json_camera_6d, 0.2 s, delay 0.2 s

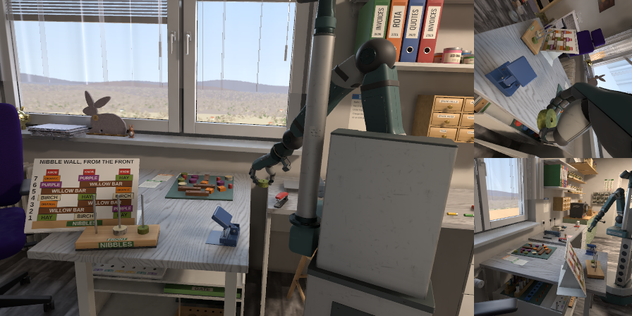R 104 93 1189, 10 78 61, -95 -11 30, 34, tips 14 22 124, 24 70 125, 6 72 125. Base. Camera 1341, 4 -97 -23
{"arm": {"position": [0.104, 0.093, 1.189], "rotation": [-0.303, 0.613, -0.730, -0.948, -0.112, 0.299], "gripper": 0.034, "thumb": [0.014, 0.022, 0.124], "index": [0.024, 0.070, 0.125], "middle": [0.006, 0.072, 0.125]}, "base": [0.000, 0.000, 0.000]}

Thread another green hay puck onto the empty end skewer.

{"arm": {"position": [0.103, 0.093, 1.190], "rotation": [-0.302, 0.612, -0.731, -0.948, -0.112, 0.298], "gripper": 0.019, "thumb": [0.015, 0.032, 0.122], "index": [0.024, 0.066, 0.124], "middle": [0.006, 0.066, 0.123]}, "base": [-0.090, 0.011, -0.263]}
